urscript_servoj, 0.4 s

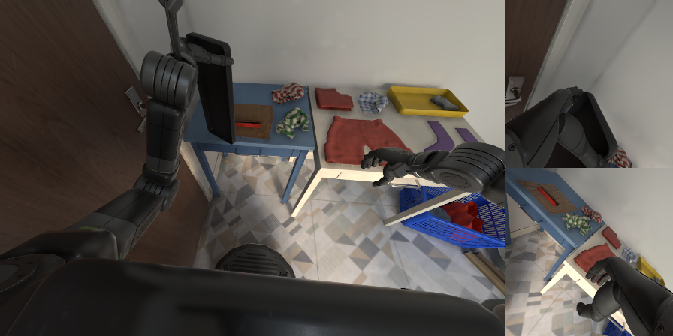R joints 56 89 -66 129 58 -50 41, 381 -340 924, 0 0 -100, 98 17 0, 50, tips 15 14 124, 21 79 125, 4 79 125, -13 79 122, -27 82 110. L joints 45 12 -20 125 -9 -94 102, 553 159 1178, 82 -47 -32, -50 -86 -3, 96, tips 16 24 117, 22 -117 116, 5 -117 120, -12 -116 116, -29 -110 98. Torso joints 299. Base. Head 5 55. Camera 76 4 1377, 55 5 -84, 9 -100 0
servoj([0.9726, 1.5575, -1.1594, 2.2544, 1.0094, -0.8712, 0.7154]) # right
rq_move(122) # right
set_thumb([0.015, 0.014, 0.124]) # right
set_index([0.021, 0.079, 0.125]) # right
set_middle([0.004, 0.079, 0.125]) # right
set_ring([-0.013, 0.079, 0.122]) # right
set_little([-0.027, 0.082, 0.110]) # right
servoj([0.7905, 0.2124, -0.3525, 2.1839, -0.1538, -1.6358, 1.7873]) # left
rq_move(0) # left
set_thumb([0.016, 0.024, 0.117]) # left
set_index([0.022, -0.117, 0.116]) # left
set_middle([0.005, -0.117, 0.120]) # left
set_ring([-0.012, -0.116, 0.116]) # left
set_little([-0.029, -0.110, 0.098]) # left
set_torso([0.299])
set_base([0.000, 0.000, 0.0000])
set_head([0.0874, 0.9576])

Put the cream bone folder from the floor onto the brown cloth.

servoj([0.9732, 1.5502, -1.1588, 2.2470, 1.0125, -0.8750, 0.7111]) # right
set_ring([-0.013, 0.080, 0.122]) # right
servoj([0.7915, 0.2120, -0.3524, 2.1744, -0.1528, -1.6292, 1.7878]) # left
set_thumb([0.011, 0.008, 0.122]) # left
set_index([0.023, -0.096, 0.123]) # left
set_middle([0.004, -0.101, 0.123]) # left
set_ring([-0.011, -0.105, 0.120]) # left
set_little([-0.029, -0.111, 0.098]) # left
set_base([-0.035, 0.000, -0.0008])
